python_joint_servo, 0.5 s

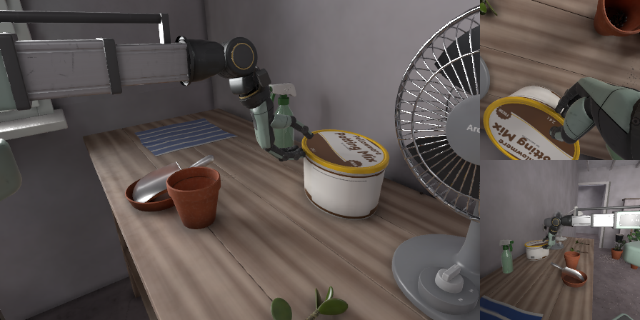R joints -44 86 101 97 -10 -60 -158, 606 463 137, 82 38 -42, -38 -18 -91, 26, tips 15 26 124, 21 68 125, 4 67 126, -12 67 122. Torso joints 671. Camera 644 -182 390, -25 88 -41, 97 24 -6
arm.servo_j([-0.775, 1.508, 0.101, 0.097, -0.178, -1.051, -2.749])
arm.gripper.move(0.026)
arm.move_thumb(0.015, 0.026, 0.124)
arm.move_index(0.021, 0.068, 0.125)
arm.move_middle(0.004, 0.067, 0.126)
arm.move_ring(-0.012, 0.067, 0.122)
torso.move(0.671)

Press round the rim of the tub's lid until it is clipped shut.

arm.servo_j([-0.771, 1.618, 0.166, 0.162, -0.001, -1.581, -2.672])
arm.gripper.move(0.015)
arm.move_thumb(0.015, 0.034, 0.124)
arm.move_index(0.021, 0.060, 0.125)
arm.move_middle(0.004, 0.066, 0.125)
arm.move_ring(-0.012, 0.058, 0.122)
